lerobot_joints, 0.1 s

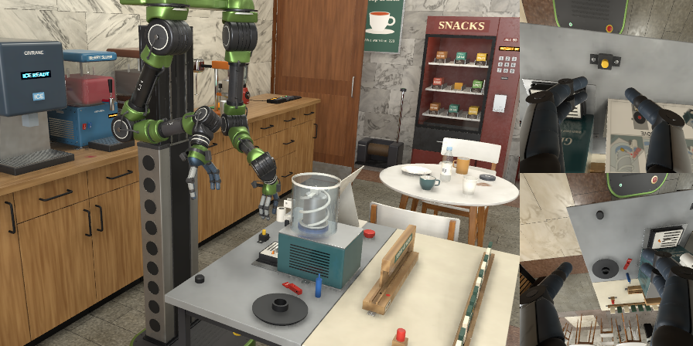R joints -3 -36 143 -41 -98 -91, 268 -285 1092, 18 0 -98, 3 100 1, 100, tips 0 -59 145, 12 58 147, -12 58 146. L joints -37 -14 94 -32 -105 -54, 299 125 882, 0 0 -100, 0 100 0, 53, tips 0 36 145, 12 -34 147, -12 -35 146. Torso joints 833. Base. Camera 1189 -1554 1623, -47 84 -29, 87 50 3
{"right_j1.pos": -2.6, "right_j2.pos": -35.8, "right_j3.pos": 142.8, "right_j4.pos": -40.7, "right_j5.pos": -97.9, "right_j6.pos": -91.1, "right_grip.pos": 79, "right_thumb_x.pos": 0.0, "right_thumb_y.pos": -59.0, "right_thumb_z.pos": 145.5, "right_index_x.pos": 11.5, "right_index_y.pos": 58.0, "right_index_z.pos": 146.7, "right_middle_x.pos": -11.5, "right_middle_y.pos": 57.7, "right_middle_z.pos": 146.4, "left_j1.pos": -37.3, "left_j2.pos": -14.2, "left_j3.pos": 94.2, "left_j4.pos": -31.9, "left_j5.pos": -104.7, "left_j6.pos": -53.9, "left_grip.pos": 42, "left_thumb_x.pos": 0.0, "left_thumb_y.pos": 35.7, "left_thumb_z.pos": 145.5, "left_index_x.pos": 11.5, "left_index_y.pos": -34.5, "left_index_z.pos": 146.6, "left_middle_x.pos": -11.5, "left_middle_y.pos": -34.7, "left_middle_z.pos": 146.4, "t1.pos": 832.8, "forward.pos": 0.0, "left.pos": 0.0, "turn_left.pos": 0.0}

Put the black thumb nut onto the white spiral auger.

{"right_j1.pos": -2.3, "right_j2.pos": -35.8, "right_j3.pos": 142.8, "right_j4.pos": -40.6, "right_j5.pos": -97.7, "right_j6.pos": -91.3, "right_grip.pos": 79, "right_thumb_x.pos": 0.0, "right_thumb_y.pos": -59.3, "right_thumb_z.pos": 145.4, "right_index_x.pos": 11.5, "right_index_y.pos": 57.6, "right_index_z.pos": 146.5, "right_middle_x.pos": -11.5, "right_middle_y.pos": 58.0, "right_middle_z.pos": 146.4, "left_j1.pos": -37.4, "left_j2.pos": -14.1, "left_j3.pos": 94.1, "left_j4.pos": -31.9, "left_j5.pos": -104.8, "left_j6.pos": -53.8, "left_grip.pos": 42, "left_thumb_x.pos": 0.0, "left_thumb_y.pos": 36.0, "left_thumb_z.pos": 145.5, "left_index_x.pos": 11.5, "left_index_y.pos": -34.8, "left_index_z.pos": 146.6, "left_middle_x.pos": -11.5, "left_middle_y.pos": -35.0, "left_middle_z.pos": 146.4, "t1.pos": 832.8, "forward.pos": 0.0, "left.pos": -2.4, "turn_left.pos": -0.1}
